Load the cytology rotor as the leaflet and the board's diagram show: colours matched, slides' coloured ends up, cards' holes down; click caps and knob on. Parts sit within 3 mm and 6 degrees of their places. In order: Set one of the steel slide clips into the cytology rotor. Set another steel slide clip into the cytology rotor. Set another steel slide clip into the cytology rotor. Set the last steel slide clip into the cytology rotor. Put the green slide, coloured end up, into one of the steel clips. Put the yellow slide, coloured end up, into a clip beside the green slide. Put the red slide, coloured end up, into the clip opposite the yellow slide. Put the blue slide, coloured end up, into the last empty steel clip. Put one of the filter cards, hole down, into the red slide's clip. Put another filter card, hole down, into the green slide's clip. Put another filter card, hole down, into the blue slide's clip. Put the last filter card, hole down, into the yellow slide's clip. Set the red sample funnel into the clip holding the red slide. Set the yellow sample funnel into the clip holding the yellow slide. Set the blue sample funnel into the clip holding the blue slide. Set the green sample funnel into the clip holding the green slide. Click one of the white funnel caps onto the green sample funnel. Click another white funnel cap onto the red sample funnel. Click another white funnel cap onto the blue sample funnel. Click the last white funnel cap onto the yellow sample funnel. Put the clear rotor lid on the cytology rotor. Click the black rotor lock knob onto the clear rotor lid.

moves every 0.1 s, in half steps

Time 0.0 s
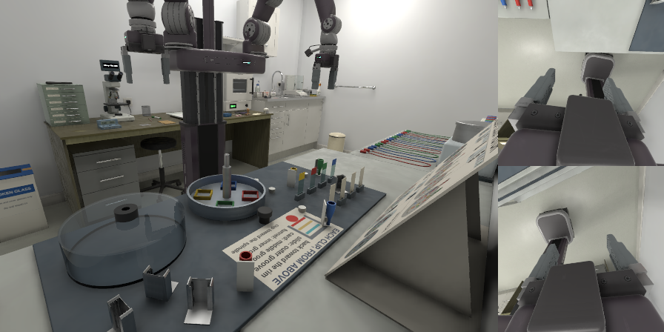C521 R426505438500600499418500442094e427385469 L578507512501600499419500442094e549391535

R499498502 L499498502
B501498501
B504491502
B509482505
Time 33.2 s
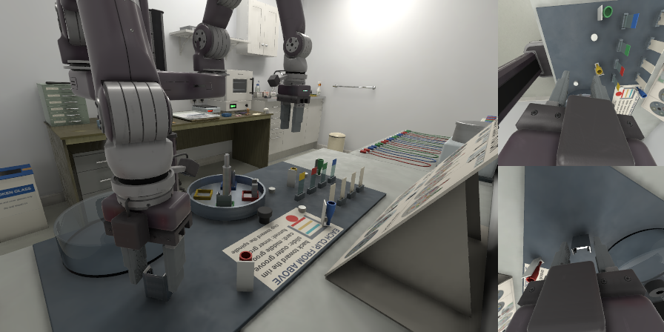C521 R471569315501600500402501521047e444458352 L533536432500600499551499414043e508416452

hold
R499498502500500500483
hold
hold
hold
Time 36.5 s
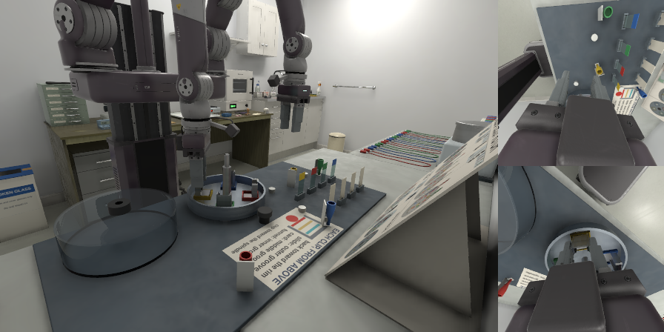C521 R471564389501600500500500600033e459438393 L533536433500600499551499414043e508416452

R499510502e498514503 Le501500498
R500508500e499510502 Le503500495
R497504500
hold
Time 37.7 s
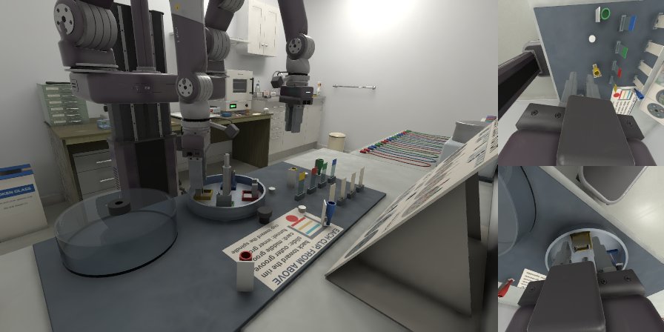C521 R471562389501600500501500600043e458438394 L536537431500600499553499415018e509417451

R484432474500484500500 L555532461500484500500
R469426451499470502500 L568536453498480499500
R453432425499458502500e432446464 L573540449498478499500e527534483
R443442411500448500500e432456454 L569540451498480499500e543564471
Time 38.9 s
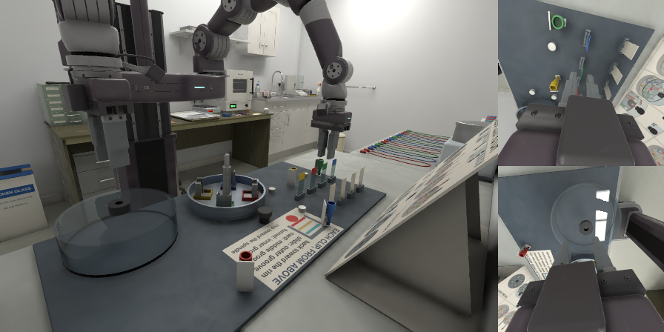C521 R444535344501600499422501563043e426417374 L558551416501600499570499429018e524439442

R498500499499498502500
hold
hold
L498514499
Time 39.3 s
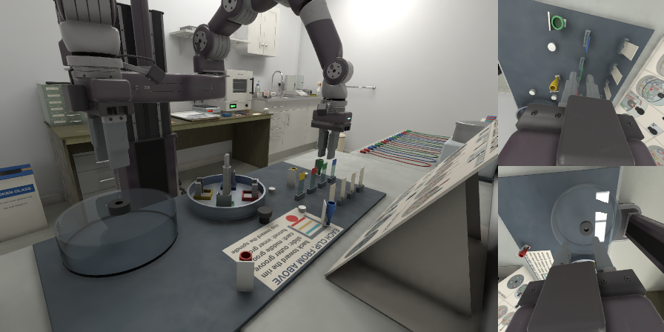C521 R444535344500600499422501562043e426417374 L559551416501600499570499429018e524439442

L500532497500498500500
R500498500 L500540500
L499534502500500500500
L499520502
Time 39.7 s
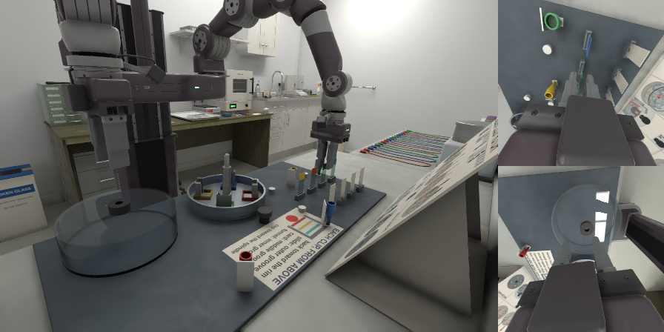C521 R445535344500600499422501562043e426417374 L559559415500600499571499429018e526445440

hold
hold
hold
L499498502500500500482
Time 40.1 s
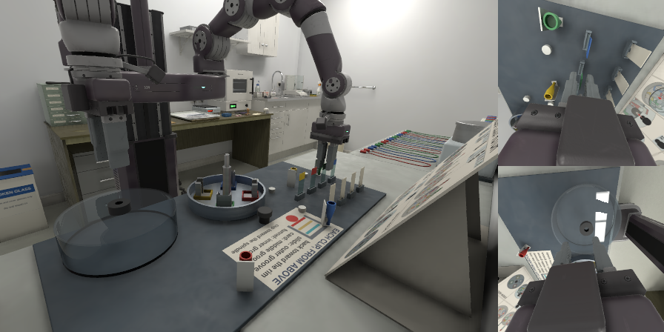C521 R444535344500600499422501562043e426417374 L559560415500600499571499429018e526446440

hold
hold
hold
L499494502
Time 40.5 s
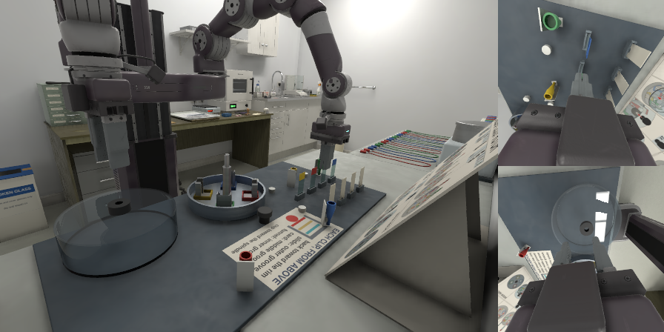C521 R445535344500600499422501562043e426417374 L559560415500600499571499429000e526446440

L499472502
L497444500
L491414496500502500500
L479398488500506500500
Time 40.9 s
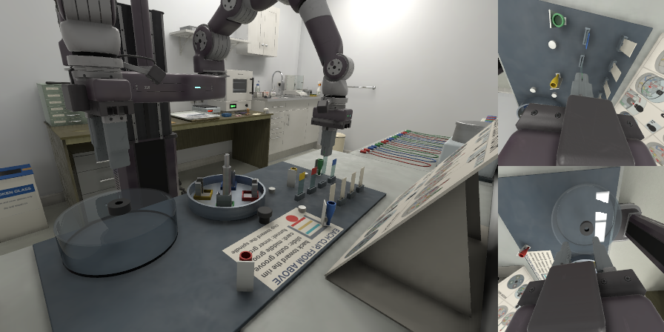C521 R445535344500600499422501562043e426417374 L558546415500600499570499429000e523438442

L457398474500514500500
L433412460500522500500
L412442444502528501500
L399472435502532501500
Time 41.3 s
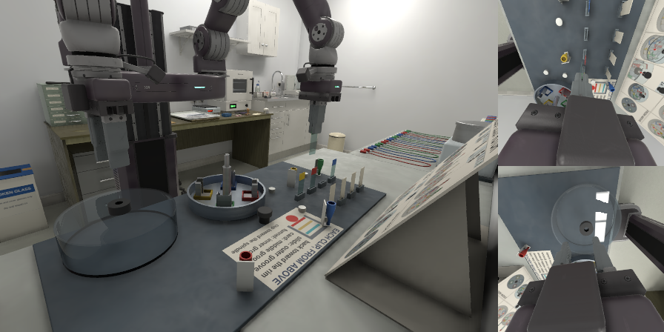C521 R444535344500600499422501563043e426417374 L543531405501600499557499418000e511424440

L393494433500534503500
L391502432499534502500
L390506431499534502500
L390506431499534502500
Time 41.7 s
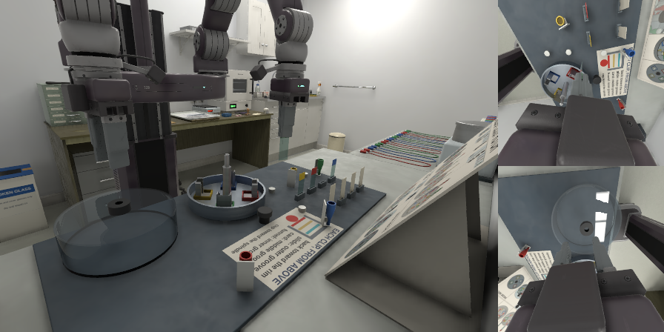C521 R444535344500600499422501562043e426417374 L520532390501600499536499407000e498422432

L390506434499536502500
L390506434499536502500
L391514432499534502500
L396522436499532502500
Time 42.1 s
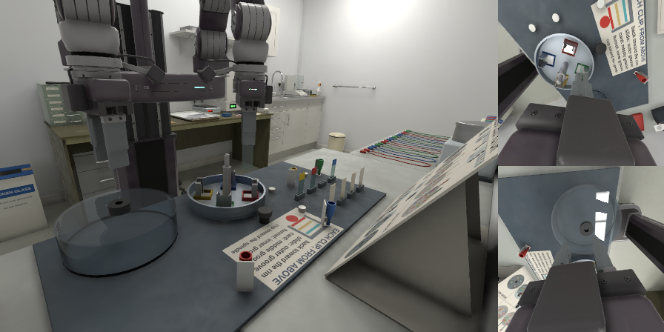C521 R444535344500600499422501562043e426417374 L498534376500600500511500401000e486426423

L419538452499526502500
L444550468499518502500
L473536486
L491514496497504500500
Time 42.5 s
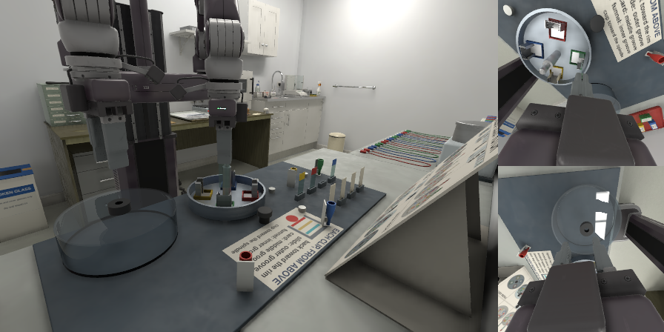C521 R444535344500600499422501562043e426417374 L488542370500600500501500400000e479433416

hold
hold
L499506502
L497514500
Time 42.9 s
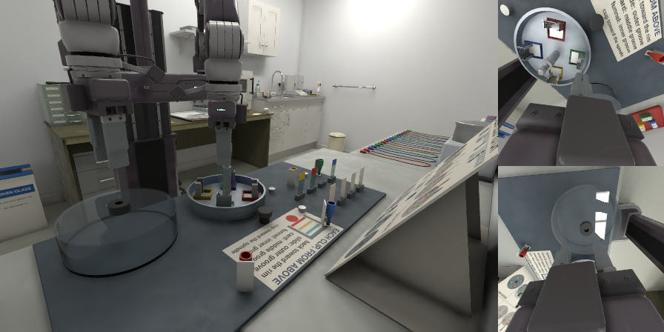C521 R444535344500600499422501562043e426417374 L488543369500600499500499400000e479434416

L497518500
L499514502
L500512503
L500510503
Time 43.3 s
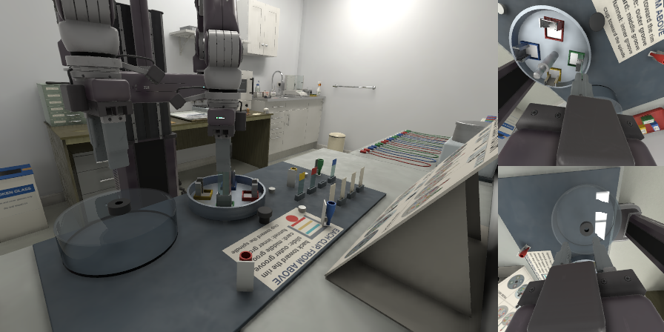C521 R444535344500600499422501562043e426417374 L488546369500600499500499400000e479436415

L500508503
hold
hold
hold
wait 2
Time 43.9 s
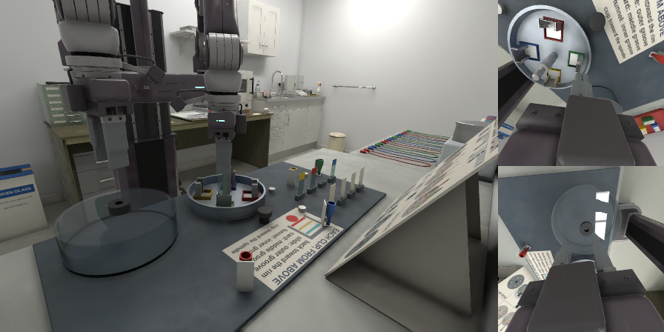C521 R444535344500600499422501562043e426417374 L488547369500600499500499400000e479437414

L499496504
hold
L500498503
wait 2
L500510503
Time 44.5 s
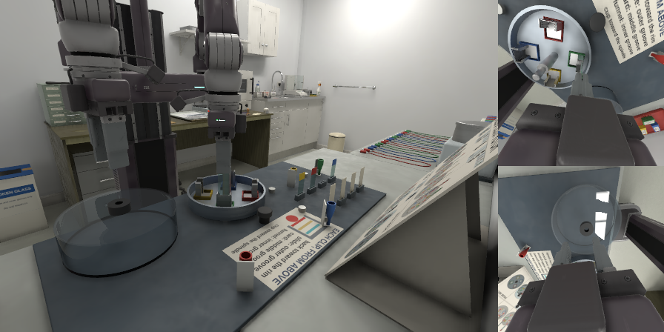C521 R444535344500600499422501562043e426417374 L488547369500600499500499400000e479437414

L500524503
L499530504
L499530504
L500526503
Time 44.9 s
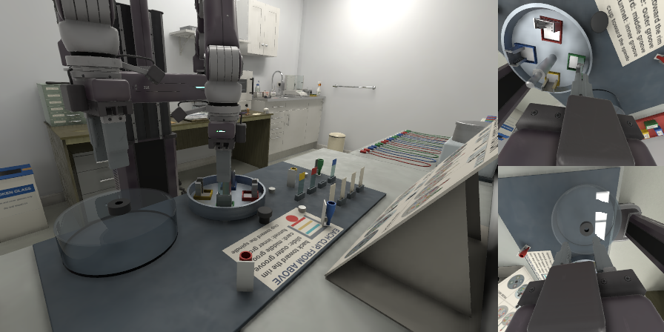C521 R444535344500600499422501562043e426417374 L488553369500600499500499400000e480441413

L500518503
L500508503
hold
hold
hold
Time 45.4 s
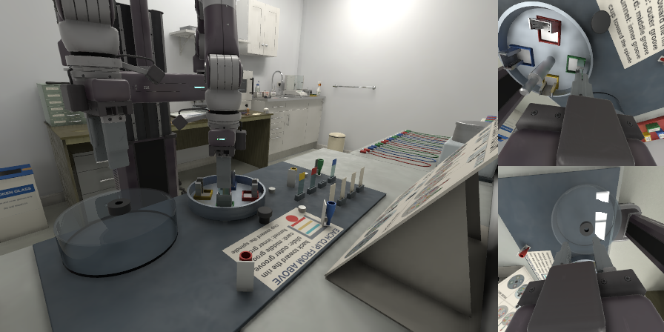C521 R444535344500600499422501562043e426417374 L488556369500600499500499400000e480444412

L500498503500500500513
hold
hold
hold
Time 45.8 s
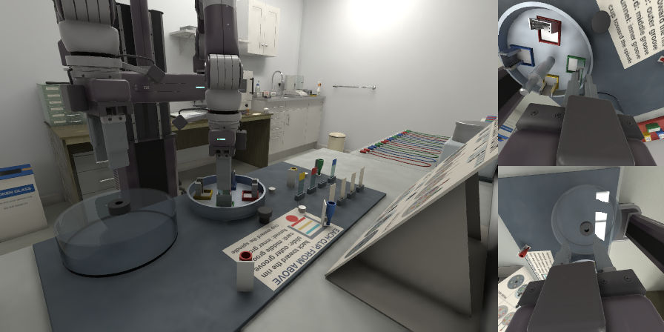C521 R444535344500600499422501562043e426417374 L488556369500600499500499400013e480444412

L499494502
L500474503
L507452507499498502500
L537448521500484500500
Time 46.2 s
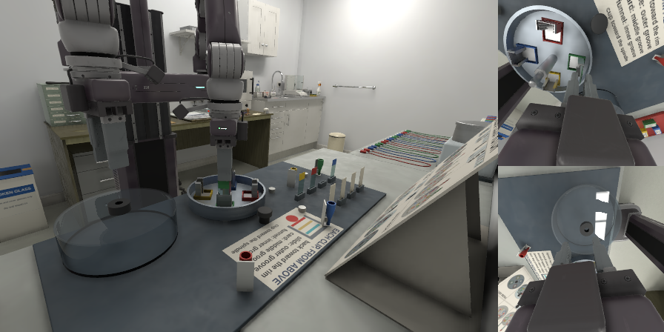C521 R444535344500600499422501562043e426417374 L489549370500600498502498400013e480440414

L569458537500468500500
L593478549500458500500
L604496554502452501505
L607506557502450501500
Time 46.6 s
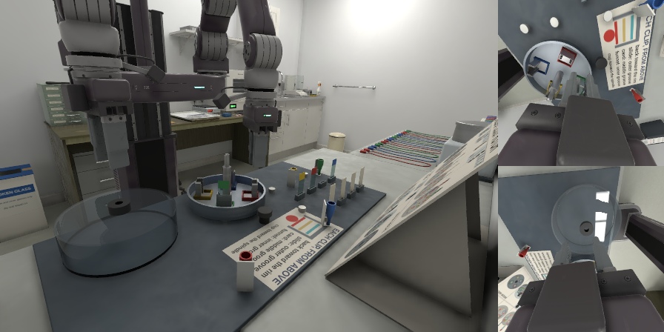C521 R444535344500600499422501562043e426417374 L509546380499600499533499406018e491434420

L607510557501450498500
L605512556501452498500
L604514554501454498500
L587518547501460498500
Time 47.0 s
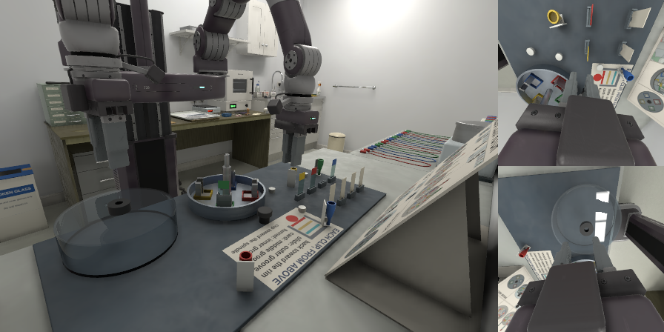C521 R444535344500600499422501562043e426417374 L531548391499600499563499422018e505436426

L568520536501468498500
L537514521501482498500
L513504509
hold
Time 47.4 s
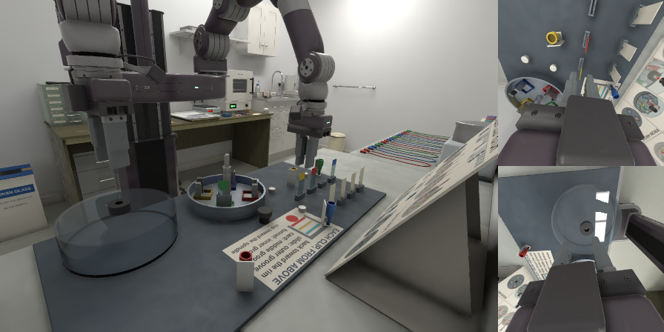C521 R445535344500600499422501562043e426417374 L538551394500600499571500430018e511439429

hold
hold
hold
L498500499
hold
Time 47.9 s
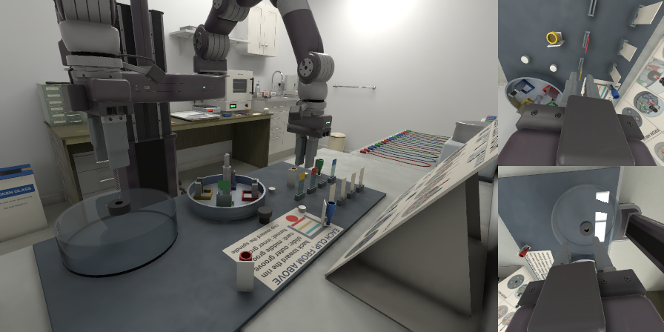C521 R444535344500600499422501562043e426417374 L538551394500600499571500430018e511439428

hold
hold
L498516503498500499500
L496534502498502499500
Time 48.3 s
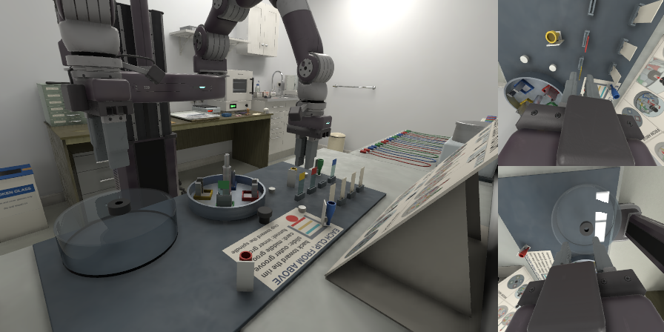C521 R444535344500600499422501562043e426417374 L538552394500600499571499429018e511440428

L497540500
L500536500
L499520502
hold
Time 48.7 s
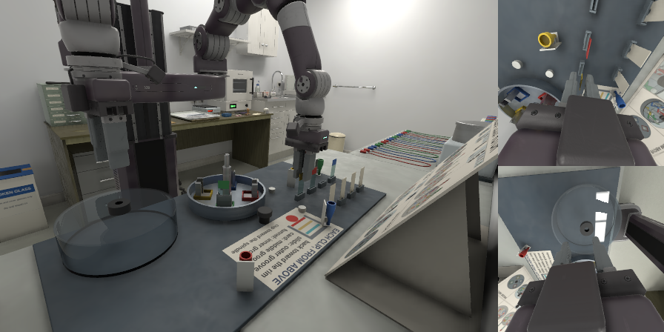C521 R445535344500600499422501562043e426417374 L537560394500600499570499429018e512446426

hold
L499498502
hold
L499498502500500500482
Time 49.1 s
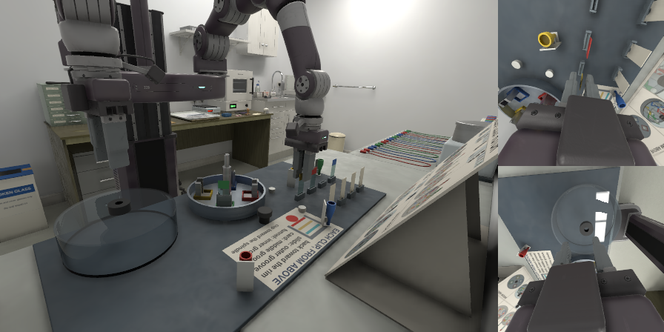C521 R444535344500600499422501562043e426417374 L537560394501600499570499429018e512446426

hold
hold
hold
L499484502
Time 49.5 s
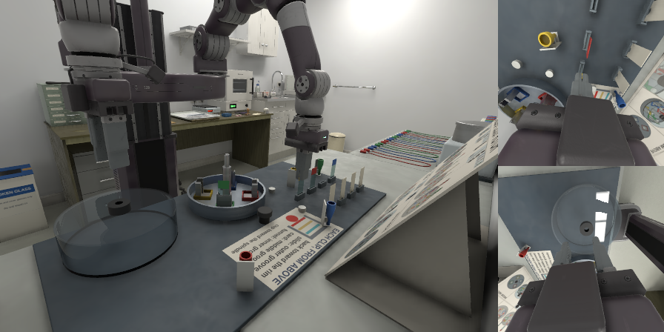C521 R444535344500600499422501562043e426417374 L537560394501600499570499429000e512446426

L499458502499502502500
L480434500500520500500
L451418500500548500500
L422414496500574500500
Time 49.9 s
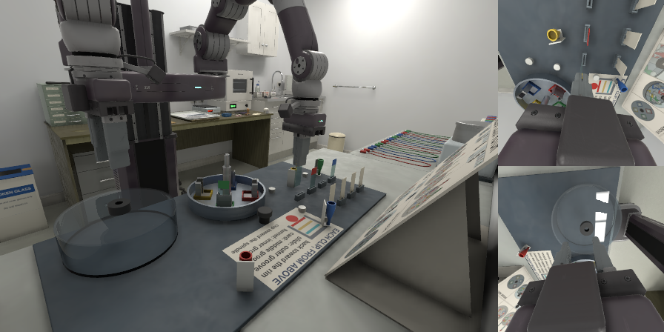C521 R445535344500600499422501563043e426417374 L533548394501600498558498418000e507435429

L406422494500592500500
L397432493500602500500
L394438493500606500500
L396440494502606501500
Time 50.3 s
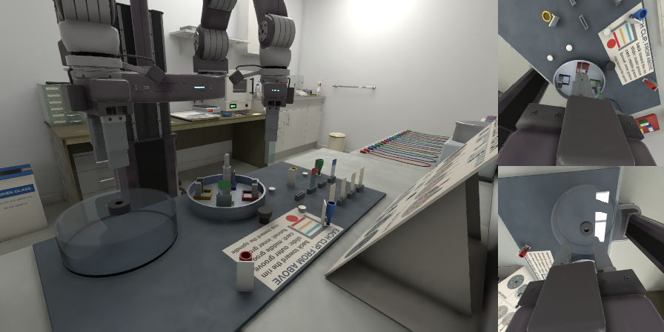C521 R444535344500600499422501563043e426417374 L512533392501600498491498400000e492421431

L396440494503604500500
L394442493502604501500
L394444493502604501500
L396458494502606501500
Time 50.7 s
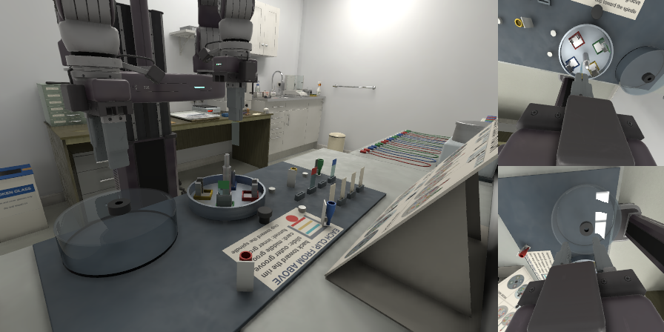C521 R444535344500600499422501562043e426417374 L490521390501600498425499433000e478412436

L396488494502604501500
L409532497502590501500
L434580497500566500500
L460604498499542502500
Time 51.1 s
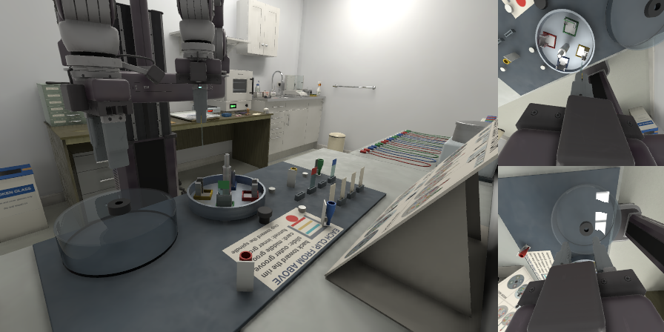C521 R444535344500600499422501562043e426417374 L472527388501600499400501491000e469415432

L480602500499520502500
L492574504499508502500
L498534506
L499508504
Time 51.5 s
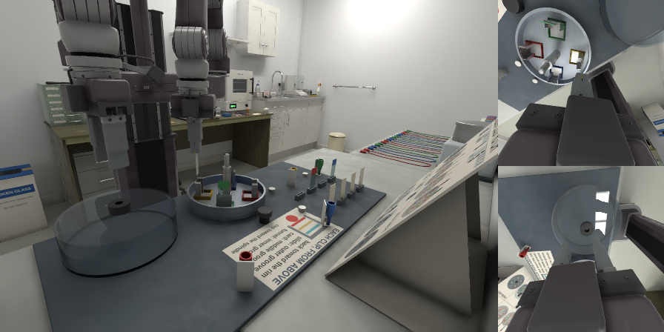C521 R444535344500600499422501562043e426417374 L469542388500600499400500500000e468424424

hold
hold
L500506500
L500514500
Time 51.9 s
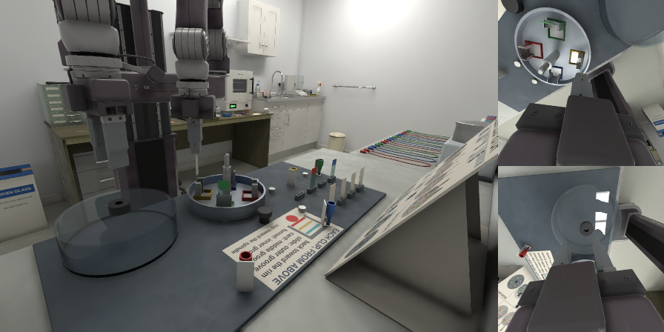C521 R444535344500600499422501562043e426417374 L469543388500600498400500500000e468425423

L500516503
L499514504
L499512504
Re499500502 L500512503e502508487
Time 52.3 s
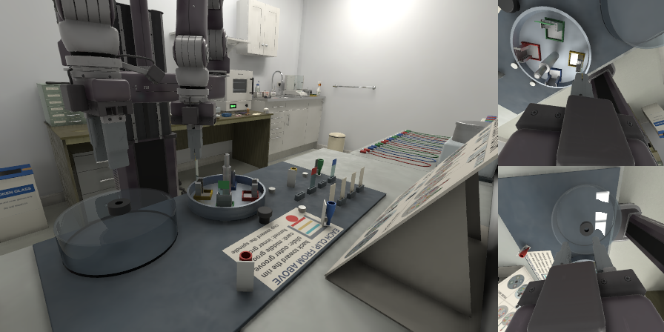C521 R444535344500600499422501562043e426417374 L469546388500600499400500500000e468427422

hold
hold
hold
hold
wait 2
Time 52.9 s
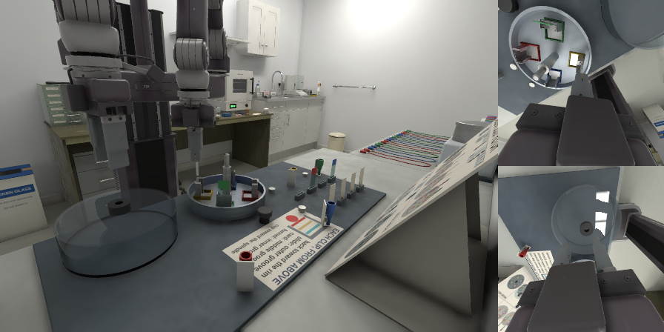C521 R444535344500600499422501562043e426417374 L469547388500600498400500500000e468428420

L499512502
L499524502
L499530504
L500530503
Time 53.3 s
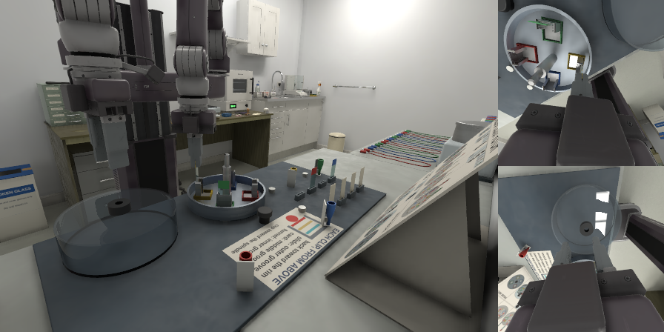C521 R444535344500600499422501562043e426417374 L469551388500600499400500500000e468431418

L500526503
L500518503
L499508504
hold
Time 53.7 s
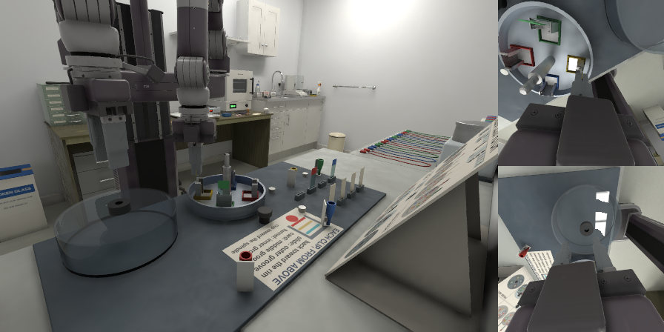C521 R444535344500600499422501562043e426417374 L469556388500600499400500500000e468435416

hold
hold
R500498503500498500500
L502498501502500501513
hold
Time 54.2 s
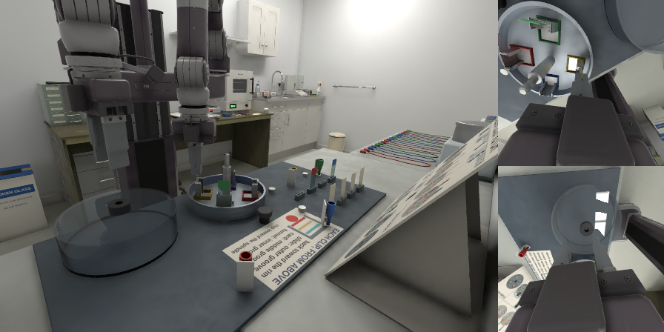C521 R444535344500600499421501562043e426417374 L469556388500600499400500500008e468435416

hold
hold
L499494504
L499472504
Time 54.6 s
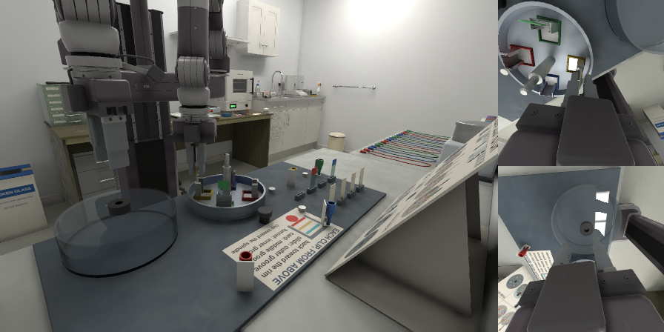C521 R444535344500600499421501562043e426417374 L469556388500600499400500500013e468435416

L503444502
L521418505498506499500
L543408511500512500500
L578430519500522500500
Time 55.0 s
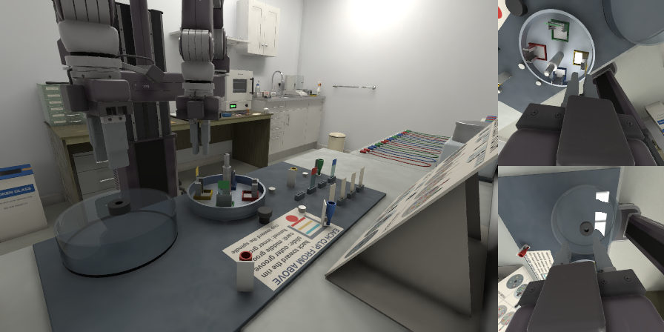C521 R444535344500600499421501562043e426417374 L473540389500600498400500504013e471423424

L609464523500530500505
L623496527501534498500
L627518529501536498500
L627528529501538498500
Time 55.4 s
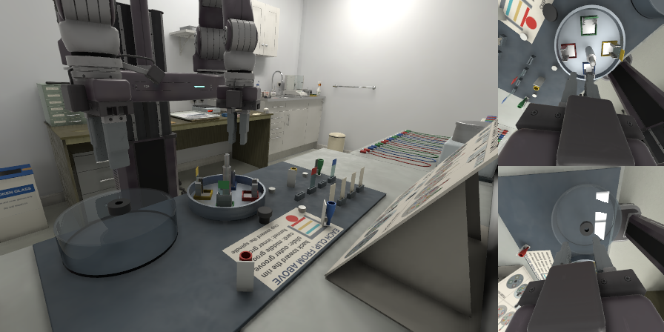C521 R445535344500600499421501562043e426417374 L498538394499600498404500528018e486421429

L626528531501536498500
L626526531501536498500
L626528531500536497500
L625530528500536497500
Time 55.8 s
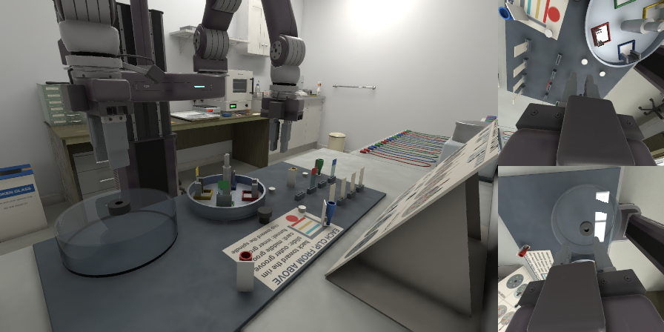C521 R444535344500600499421501562043e426417374 L524544400499600499415500552018e503428431

L622530526500534497500
L605532526500530497500
L581532521500524497500
L545522513500514497500
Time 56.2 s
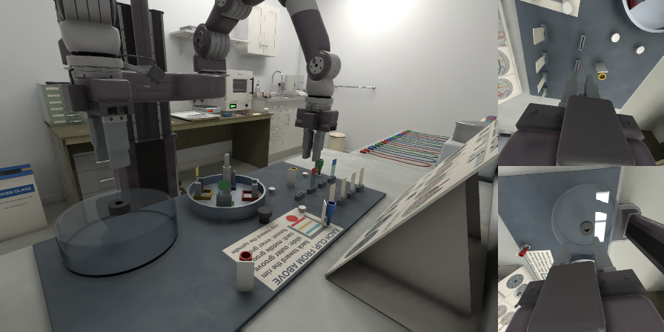C521 R445535344500600499421501562043e426417374 L546550404499600499428500569018e516438435

L515508506
hold
hold
hold
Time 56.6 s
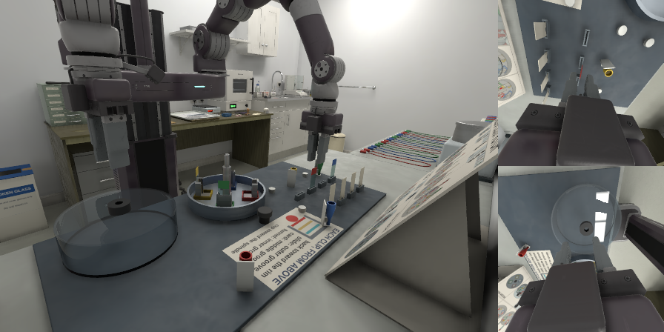C521 R444535344500600499421501562043e426417374 L548551405500600499429501571018e517439435

L499518502
L497534500
L497540500
L500534500
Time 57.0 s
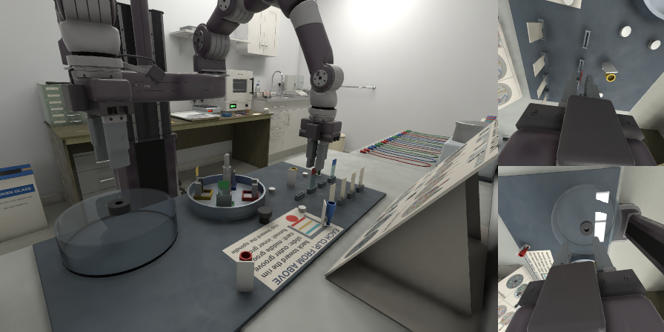C521 R445535344500600499421501562043e426417374 L548557404500600499429501571018e518444433

L499520502
hold
hold
hold
